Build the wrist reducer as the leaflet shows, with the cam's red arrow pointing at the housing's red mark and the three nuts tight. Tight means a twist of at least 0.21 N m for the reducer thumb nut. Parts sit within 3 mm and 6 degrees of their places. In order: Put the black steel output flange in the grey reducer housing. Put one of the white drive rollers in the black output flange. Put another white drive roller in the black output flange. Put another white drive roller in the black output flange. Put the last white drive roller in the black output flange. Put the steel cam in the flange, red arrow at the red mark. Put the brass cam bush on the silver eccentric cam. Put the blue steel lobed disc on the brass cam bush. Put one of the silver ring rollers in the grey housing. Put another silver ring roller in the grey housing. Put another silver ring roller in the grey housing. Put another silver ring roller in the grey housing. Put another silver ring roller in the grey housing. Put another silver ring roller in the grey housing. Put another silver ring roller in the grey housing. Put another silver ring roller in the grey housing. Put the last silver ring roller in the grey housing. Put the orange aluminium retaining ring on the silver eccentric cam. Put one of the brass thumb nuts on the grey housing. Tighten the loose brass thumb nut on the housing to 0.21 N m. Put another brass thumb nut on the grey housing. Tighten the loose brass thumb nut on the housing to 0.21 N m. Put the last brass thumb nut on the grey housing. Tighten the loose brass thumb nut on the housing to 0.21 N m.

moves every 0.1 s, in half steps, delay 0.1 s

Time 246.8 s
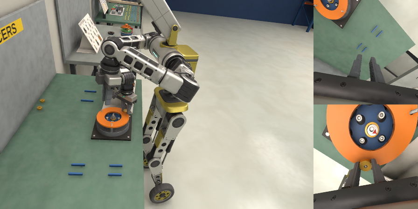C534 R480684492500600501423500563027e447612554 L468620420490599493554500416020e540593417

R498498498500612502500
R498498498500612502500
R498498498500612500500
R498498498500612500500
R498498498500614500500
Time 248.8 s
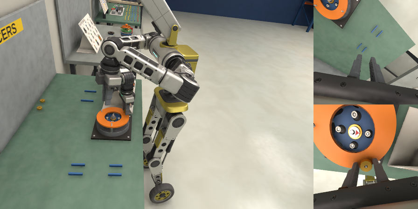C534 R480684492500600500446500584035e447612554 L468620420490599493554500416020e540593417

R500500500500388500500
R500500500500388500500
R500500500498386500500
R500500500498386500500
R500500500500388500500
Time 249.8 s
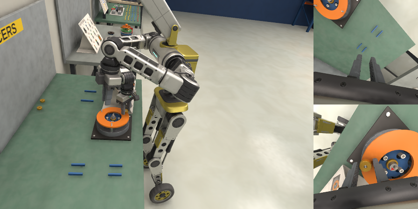C534 R480684492500600500453500411035e447612554 L468620420490599493554500416020e540593417

R500500500500388500500
R500500500500388500500
R500500500500388500500
R500500500500388500500
R500500500500386500500
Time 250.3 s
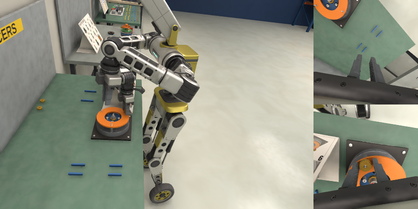C534 R480684492500600500553500415035e447612554 L468620420490599493554500416020e540593417

R500500500500386500500
R500500500500388500500
R500500500500396500500
R500500500500434500500
R500500500500476500500
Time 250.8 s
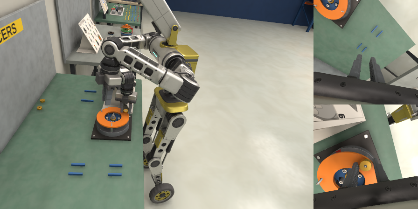C534 R480684492500600500600500497035e447612554 L468620420490599493554500416020e540593417

hold
hold
R500500500500508500481
R500500500500522500500
R500500500500558500500
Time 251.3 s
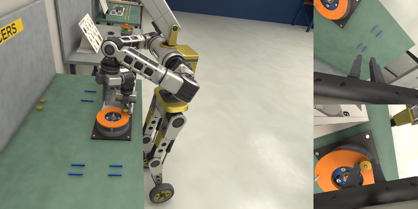C534 R480684492500600500600500497027e447612554 L468620420490599493554500416020e540593417

R500500500500592500500
R500500500500608500500
R500500500502612500500
R500500500502612500500e503492494
R500500500500612500500
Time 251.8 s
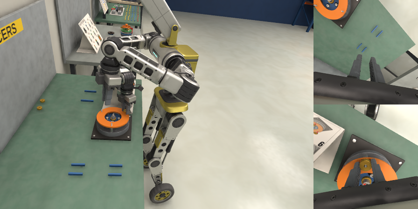C534 R480684492500600500562500421027e447612554 L468620420490599493554500416020e540593417

R502500498500614500500
R502498498500614500500
R502498498500612500500
R502498498500612500500
R500498498500612500500
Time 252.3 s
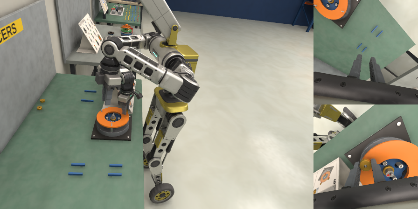C534 R480684492500600500463500407027e447611554 L468620420490599493554500416020e540593417

R500498498500612500500
R500498498500614500500
R500498498500614502500
R500498498500612502500
R500498498500612500500
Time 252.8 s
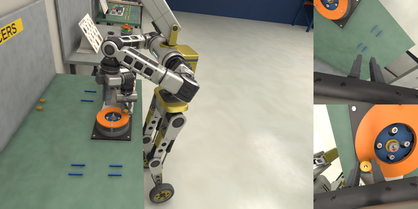C534 R480684492500600500401500485026e447612554 L468620420490599494554500416020e540593417

R500498498500612500500
R500498498500612500500
R500498498500612500500
R500498498500614500500
R500498498500614500500
